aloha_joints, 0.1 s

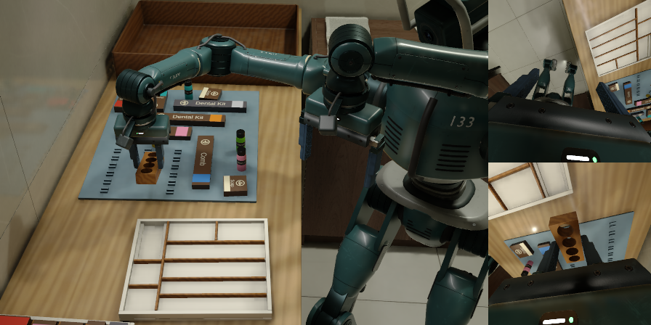R joints 91 77 -79 87 -92 108 -26, 414 -506 134, -8 -4 -100, 57 -82 -1, 43. L joints 140 -1 -109 64 -38 98 -120, 415 -44 348, 0 0 -100, 0 -100 0, 110. Torso joints 374. Base. Camera 1110 297 956, -62 -48 -62, -61 80 0
[2.440, -0.017, -1.907, 1.119, -0.657, 1.702, -2.097, 1.00, 1.596, 1.344, -1.373, 1.515, -1.608, 1.880, -0.450, 0.39, 0.374, 0.000, 0.000, 0.000]

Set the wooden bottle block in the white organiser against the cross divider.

[2.440, -0.017, -1.907, 1.119, -0.657, 1.702, -2.097, 1.00, 1.653, 1.200, -1.422, 1.402, -1.591, 1.854, -0.430, 0.30, 0.374, 0.000, 0.000, 0.000]
